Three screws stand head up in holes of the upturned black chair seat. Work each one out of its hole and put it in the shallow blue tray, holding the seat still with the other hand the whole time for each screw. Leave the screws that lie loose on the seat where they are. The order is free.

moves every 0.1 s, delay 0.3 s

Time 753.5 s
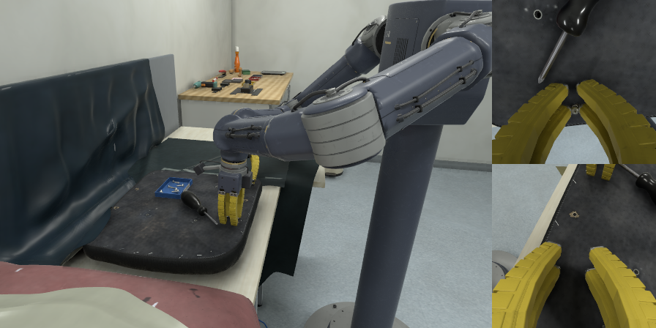C522 R499613489502564423400498495031e553584600 L491617438495600500500500600009e537533368

L506503495499439500500
L507503496499439500500
L508502498500439500500
L508502499500438500500
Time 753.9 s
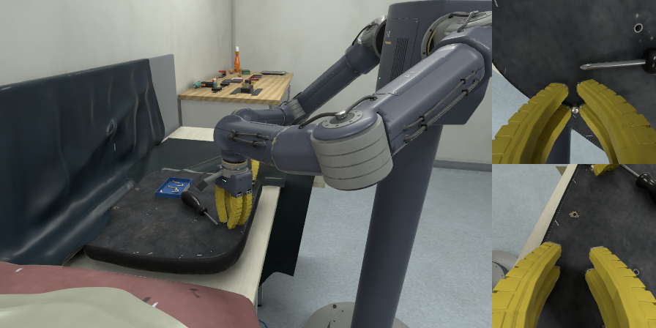C522 R499613489502564423400498495031e553584600 L492617435497600496422500562009e541541367

L508502501499438500500
L508502502499440500500
L507502504500443500500
L506502504500448499505
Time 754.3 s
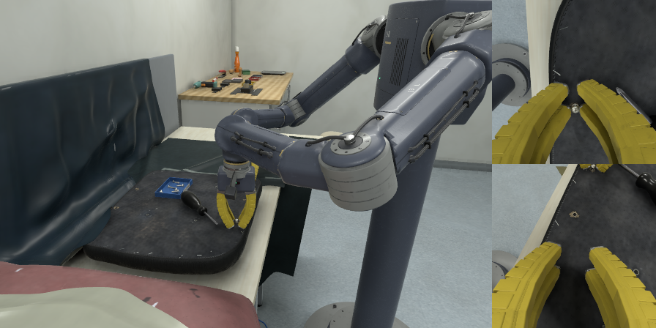C522 R499613489502564423400498495031e553584600 L495617435500600495401500489009e544548367

L504502503500464499500
L503502502500481499500
L502502501500492500500
hold
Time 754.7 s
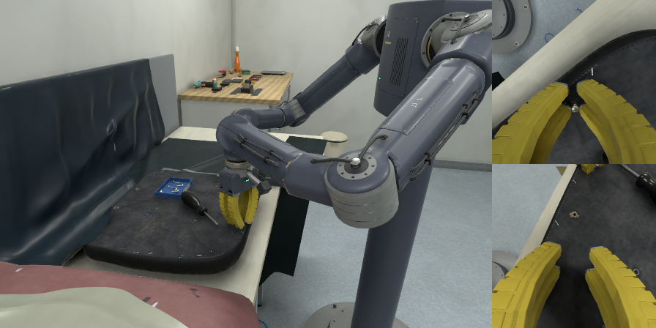C522 R499613489502564423400498495031e553584600 L497617436504600497440500420011e548558370

hold
L500502499500499499500
hold
hold
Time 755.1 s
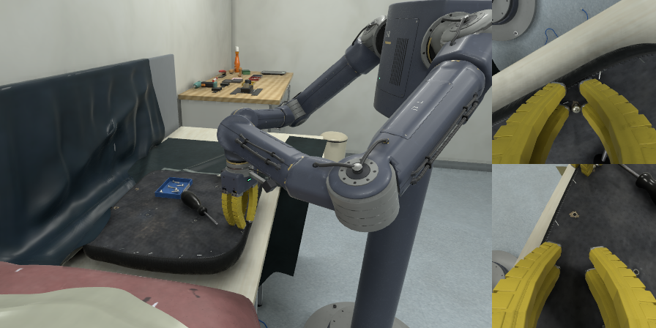C522 R499613489502564423400498495031e553584600 L498617437503600497445499416015e548559370

L499500497500521500500
L496498495500543500500
L493498495500554499500
L493499496499557499500
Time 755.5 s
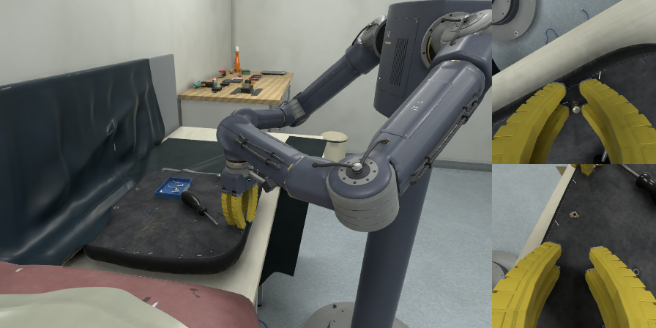C522 R499613489502564423400498495031e553584600 L498617437504600497443500418015e548559370

L492499498500559500500
L492499500501560500500
L492500502500559500500
L493500504500559500500
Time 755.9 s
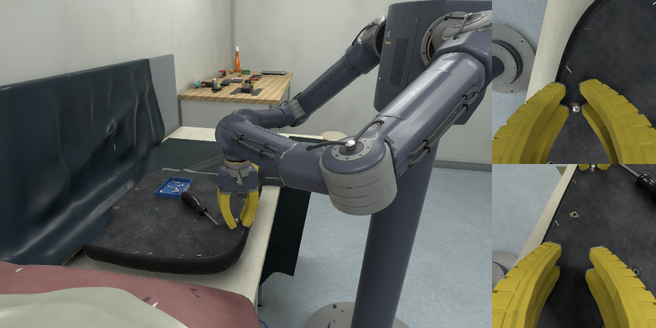C522 R499613489502564423400498495031e553584600 L495616435500600494400500497015e543548368

L494500505500560500500
L495500505501560500500e492479500
L496500507501559500500
L497499508500559500500
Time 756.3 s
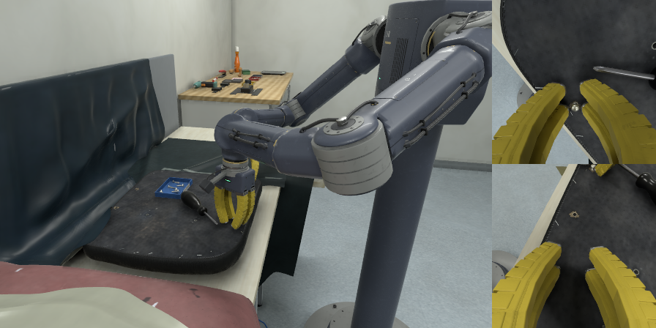C522 R499613489502564423400498495031e553584600 L492616436496600496427500568015e541541367

L500499508500560500500
L502500507500560499500
L503500506500559499500
L504500506500559500500
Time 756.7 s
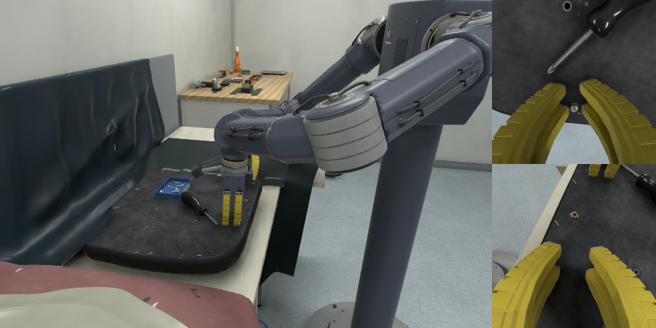C522 R499613489502564423400498495031e553584600 L491616439494600501519500598015e536531368

L506500504501560500500
L507500503501560499500
L507500502500560500500
L506500501500559500500
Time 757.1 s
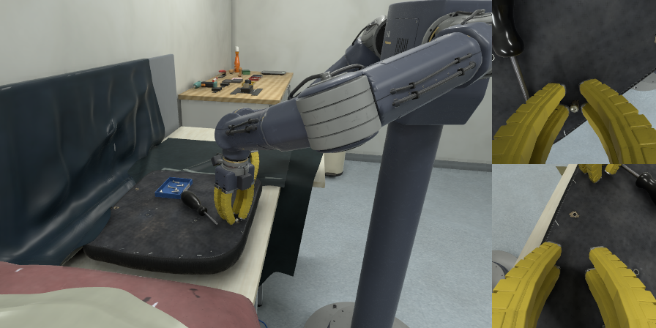C522 R499613489502564423400498495031e553584600 L493616442497600504582501557015e534526369

L507501498500559499500
L506502496500559499500
L506502495500560500500
L505503495500560500500
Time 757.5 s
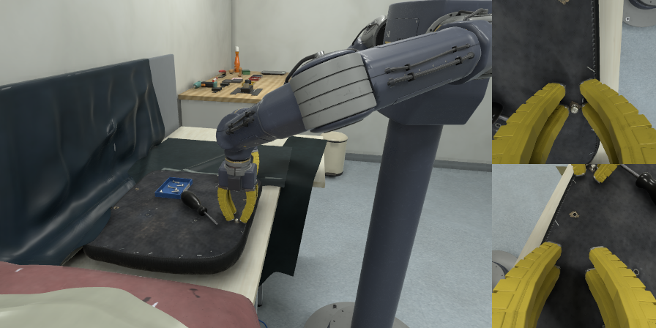C522 R499613489502564423400498495031e553584600 L496616442502600505592500461015e531517372

L504502494500557499500
L502502494499550499492
L501502496499534500485
L500502498500518500500
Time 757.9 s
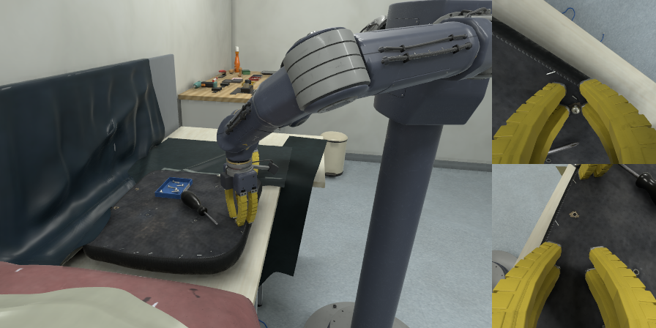C522 R499613489502564423400498495031e553584600 L498617440505600502529500404015e528510374

L500502498500507500500
hold
hold
hold
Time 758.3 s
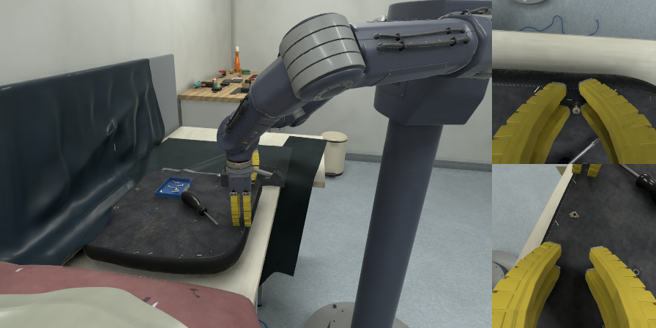C522 R499613489502564423400498495031e553584600 L499617438505600500496500400011e527508376

hold
hold
L500504501500500499500
hold
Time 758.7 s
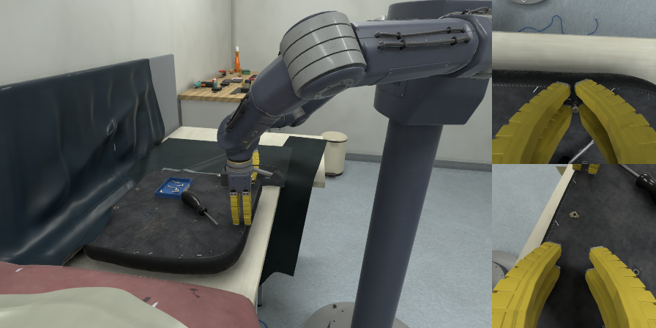C522 R499613489502564423400498495031e553584600 L499616438505600500496500400003e527507376

hold
hold
L499505503500478500500
L499505506500456500500e503513496
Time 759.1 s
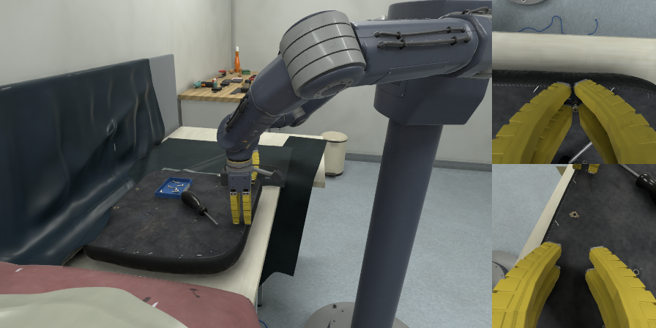C522 R499613489502564423400498495031e553584600 L499616438505600500495500400003e527507376

L497505507501444499500e504516495
L496505507501441499500e506519493
L494505506501439500500
L493505505501439500500
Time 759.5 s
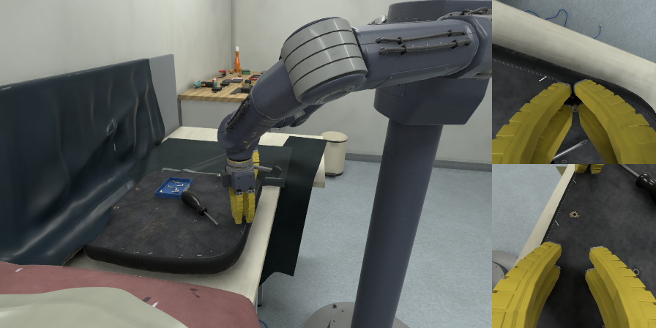C522 R499613489502564423400498495031e553584600 L498616440504600502546500411003e528510374

L493505503501439500500
L492506501501439500500
L492507499501439500500
L493507497501439501500
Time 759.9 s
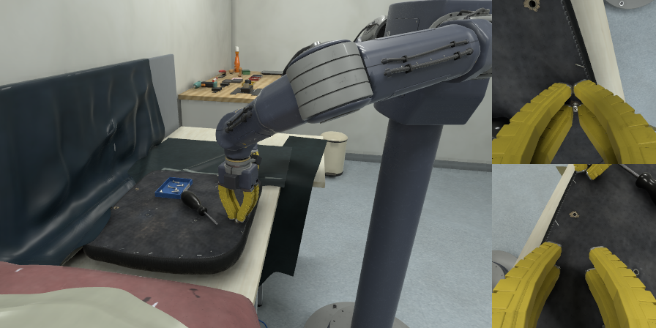C522 R499613489502564423400498495031e553584600 L496616442501600504595500469000e530516372

L494506495500439501500
L495506493500439500500
L497505492501438500500
L499505491501438500500
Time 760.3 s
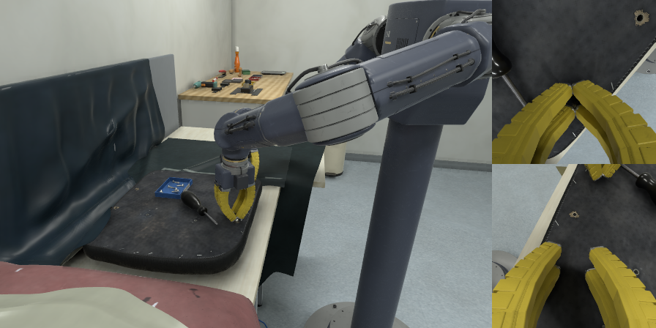C522 R499613489502564423400498495031e553584600 L492616442497600504584501554000e533524370

L502505491500438500500
L504505492499438500500
L505506493500439500500
L506506494500439500500
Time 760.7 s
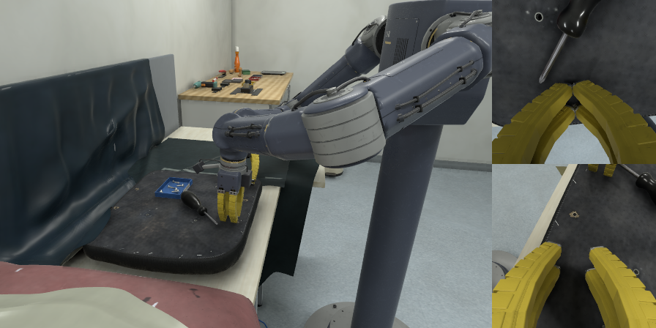C522 R499613489502564423400498495031e553584600 L490616439495600501511499599000e536531368

L506505495500439500500
L507505496499439500500e507518501
L507505497499439500500
L508505498499438500500
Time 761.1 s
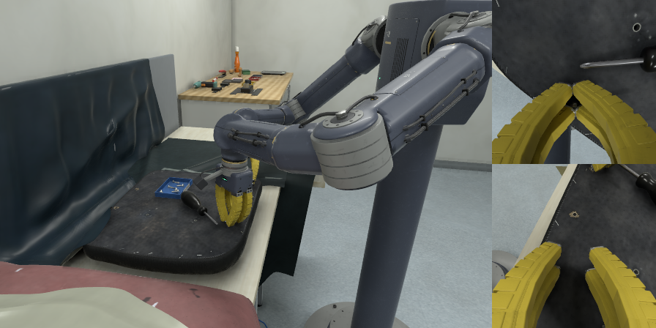C522 R499613489502564423400498495031e552584600 L492616436497600497422500562000e541541367

L508504500500438500500
L508505501500439499500
L507505503500442499500
L506505503499448499508
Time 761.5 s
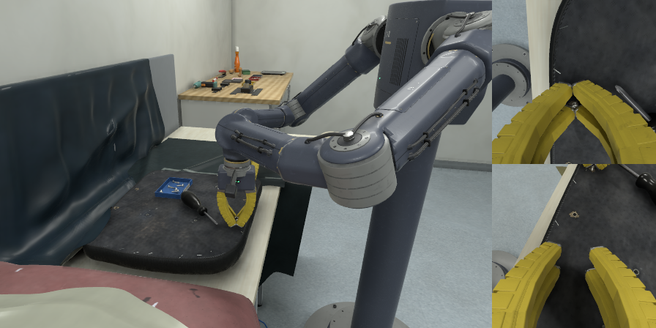C522 R499613489502564423400498495031e553584600 L495616435500600495401499489000e543547367

L505504502499464499500
L504504501500481499500
L502504500500492499500
hold
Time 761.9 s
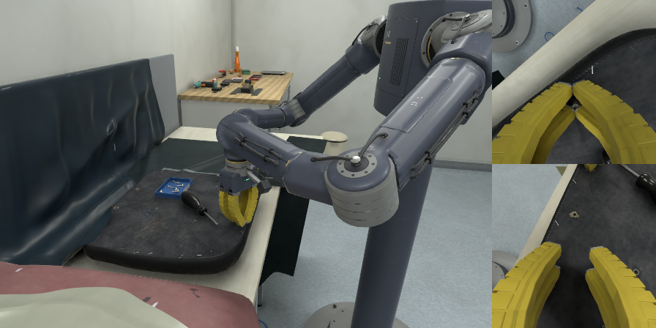C522 R499613489502564423400498495031e553584600 L497616437503600497440500420005e547557369

hold
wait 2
L497500497500521500500
L495498495500543500500
L493498495500554500500
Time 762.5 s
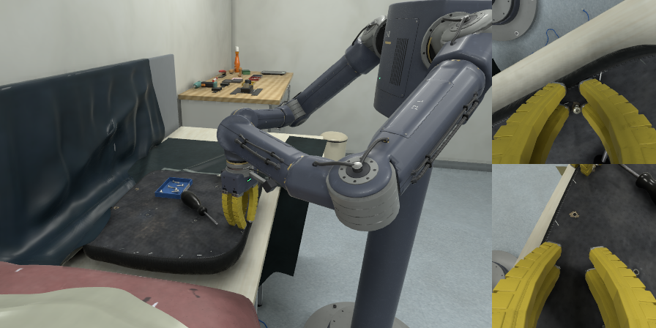C522 R499613489502564423400498495031e552584600 L498617437504600497446500416014e548558370

L492499497500558500500
L492500498500560500500
L492499500500560500500
L492499502500559500500
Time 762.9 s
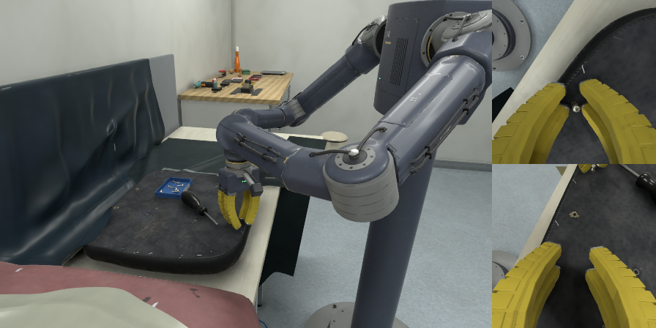C522 R499613489502564423400498495031e552584600 L497616435502600496411500454015e545552368

L493500503500559500500
L494500505500559500500
L495500506500560500500
L496499507500560500500
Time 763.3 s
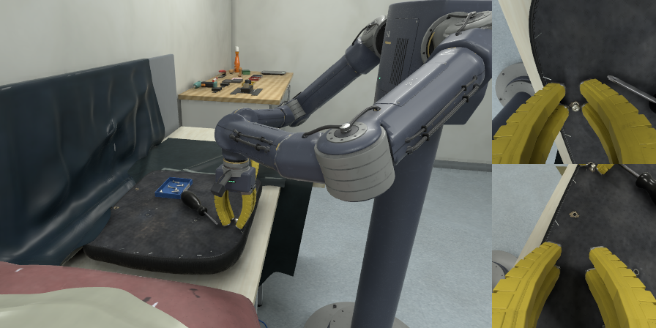C522 R499613489502564423400498495031e552584600 L493616435497600495414500550015e540541367

L498500507501560500500
L500500507501559499500
L501500507500559499500
L503499507500560500500e492480504
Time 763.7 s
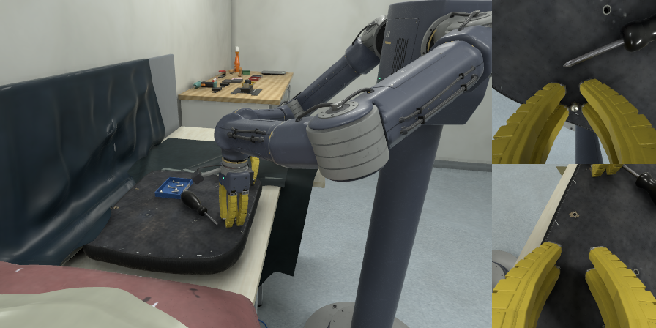C522 R499613489502564423400498495031e552584600 L491616438495600498474500597015e538535368

L504500506500560500500
L505500504500559500500
L506500503500559500500
L508500502500560499500
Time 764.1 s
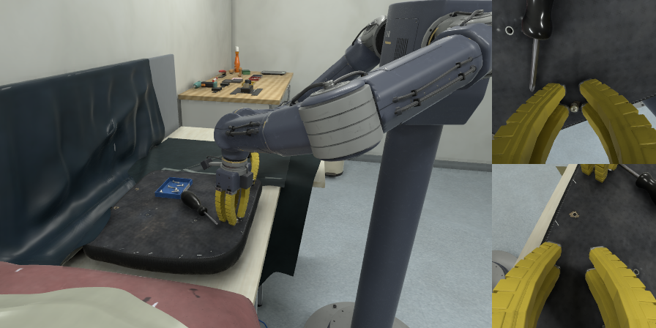C522 R499613489502564423400498495031e553584600 L492616441496600503559500581015e535528369

L508500501500560499500
L506501498500559499500
L506502496500559499500
L506502495500560499500
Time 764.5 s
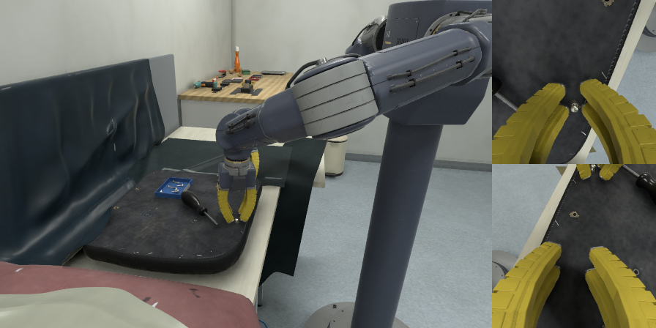C522 R499613489502564423400498495031e552584600 L495616442500600505600500493015e531519371

L505502495500560500500
L504502494500557500500
L503502494500551499485
L501502496500534499500
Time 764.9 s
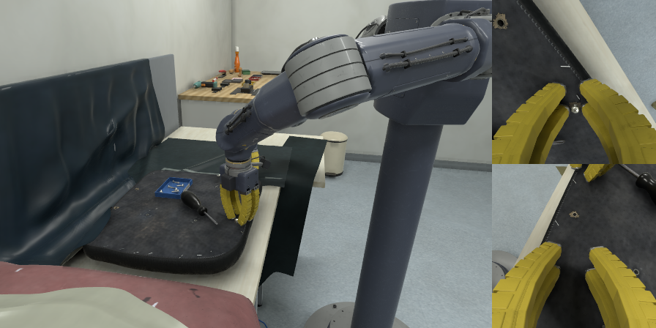C522 R499613489502564423400498495031e552584600 L497617441504600503567500425015e529513373

L500502498499517500500
L499502499499507500500
hold
hold
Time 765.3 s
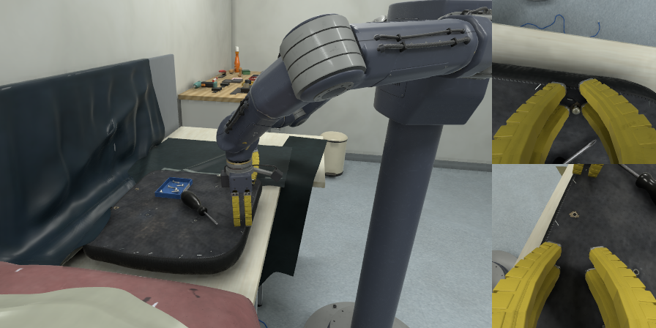C522 R499613489502564423400498495031e552584600 L499617439505600501502500400014e527508376

hold
hold
hold
hold
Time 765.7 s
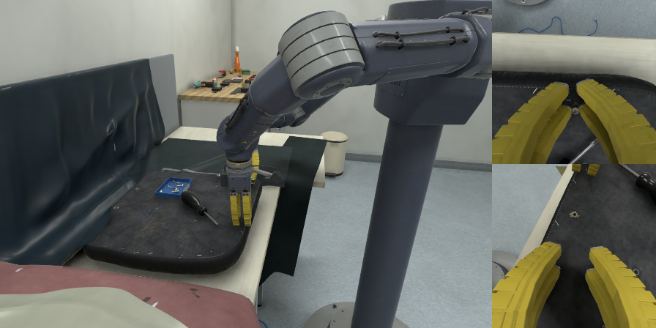C522 R499613489502564423400498495031e552584600 L499617438505600499496500400008e527507376

hold
L499504503501478500500
L498504506501456500500
L497505507500445500500
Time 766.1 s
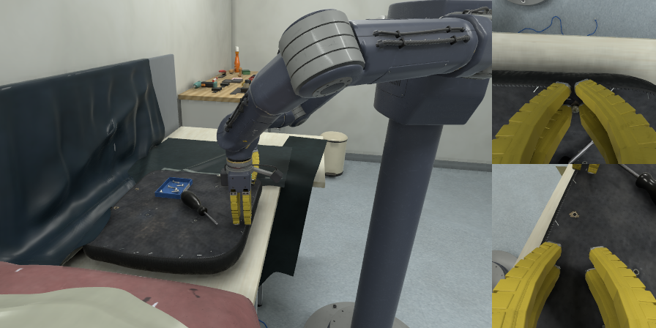C522 R499613489502564423400498495031e552584600 L499616438505600499496499400004e527507376

L495505507500441500500
L494505506501439500500
L493505504501439500500
L492505502501439500500e507518494
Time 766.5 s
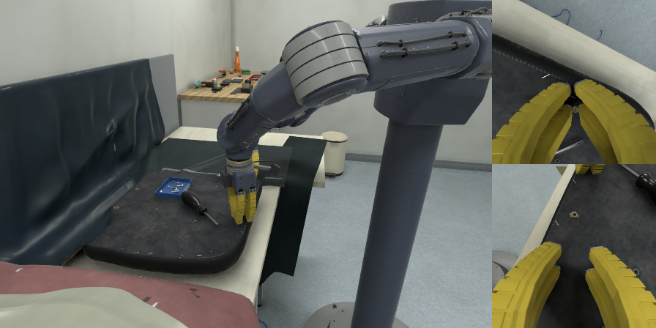C522 R499613489502564423400498495031e553584600 L498616440504600502545499411004e528511374

L492505501501439500500
L492505499501439501500
L493505497501439501500
L494505495501438500500
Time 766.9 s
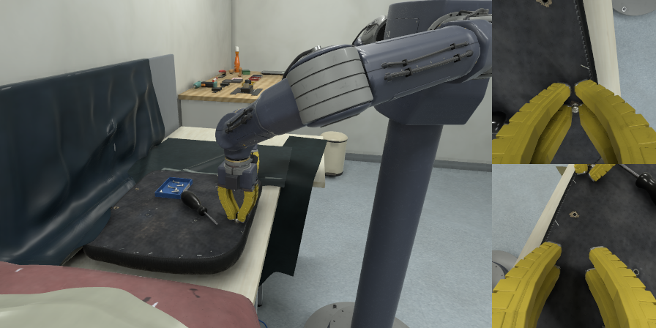C522 R499613489502564423400498495031e553584600 L495616442501600504598500479004e531518372

L495505494501438500500
L497505493500439500500
L499506492500439501500
L502507492500438500500
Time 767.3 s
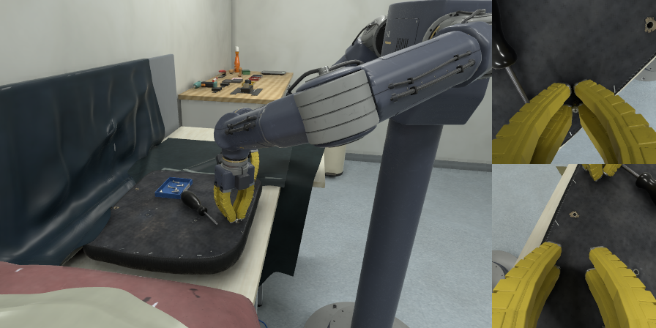C522 R499613489502564423400498495031e553584600 L492616442497600504578500563003e533525370

L503507492500438500500
L505507493500439500500
L506506494500439500500
L507506495500439500500
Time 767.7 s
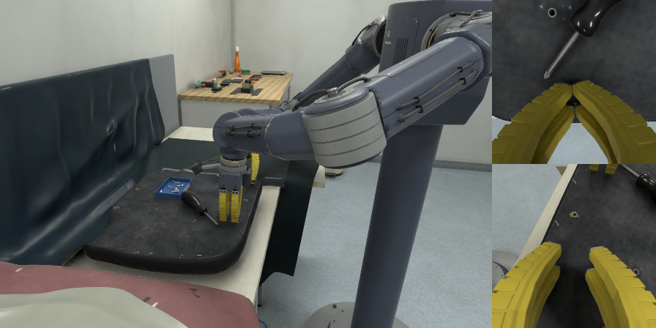C522 R499613489502564423400498495031e552584600 L490616438495600500488500599000e538534368

L507505496499438500500
L508505498499438500500
L508505499499439500500
L508505501500439500500e508521504
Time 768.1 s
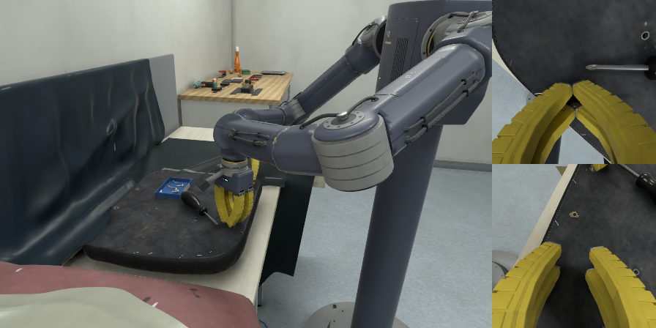C522 R499613489502564423400498495031e552584600 L492616435497600497422500563000e541541367

L508505502500439500500
L507505503500442499500
L506505503500448499513
L504505502499464499500
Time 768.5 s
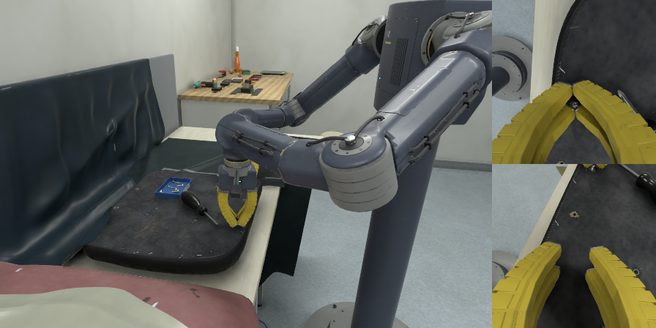C522 R499613489502564423400498495031e553584600 L495616435500600495402499478000e544549367

L503505501499480499500
hold
hold
L500501499500499499500
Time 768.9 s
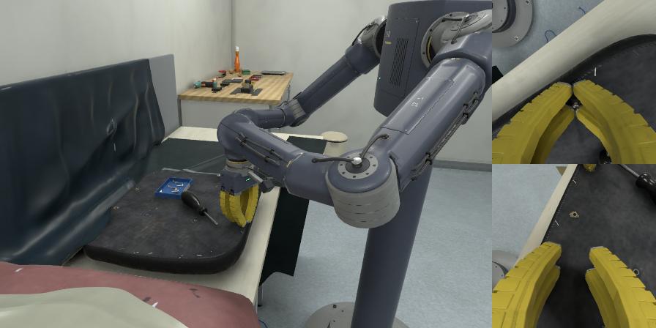C522 R499613489502564423400498495031e552584600 L498616437503600497440500420008e547557369

hold
hold
hold
L498500497500521500500
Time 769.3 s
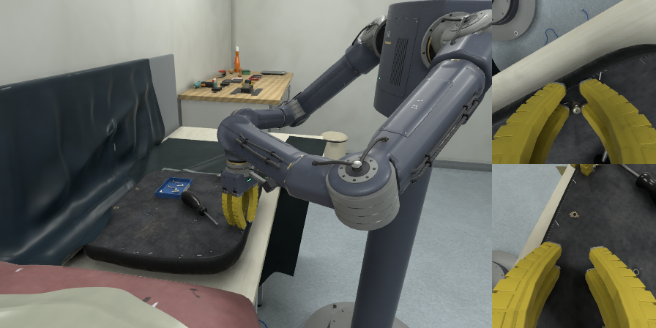C522 R499613489502564423400498495031e552584600 L498617437504600497446500416015e548558370

L496498495500543500500
L493498495500554500500
L492499497500558500500
L492499498500560500500
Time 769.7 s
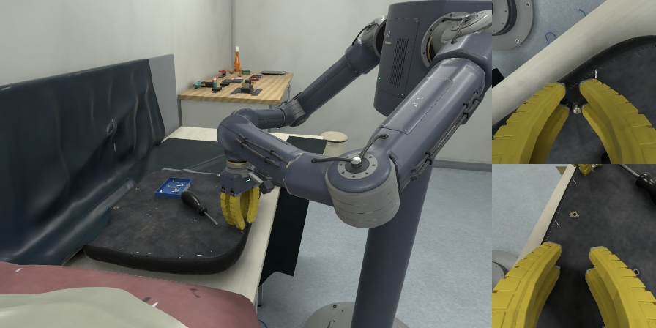C522 R499613489502564423400498495031e552584600 L497617436503600496423500437015e546554368

L492499500500560500500
L492500502500559500500
L492500503500559500500
L493500504500560500500
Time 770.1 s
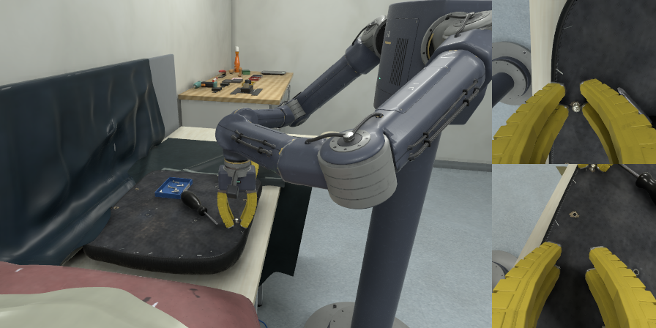C522 R499613489502564423400498495031e552584600 L494616435499600495402500520016e542545367

L495500506500560500500
L497500507500559500500
L498499508500559500500
L500499508500560499500
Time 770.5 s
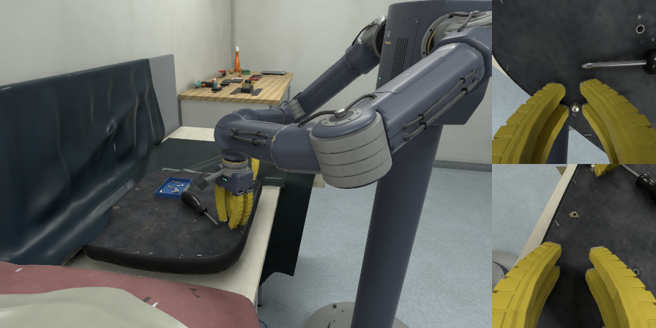C522 R499613489502564423400498495031e552584600 L491616437495600497454500589016e539537367

L501500507500560499500
L503500506501559500500
L505500506501559500500e493481503
L506500505500560500500
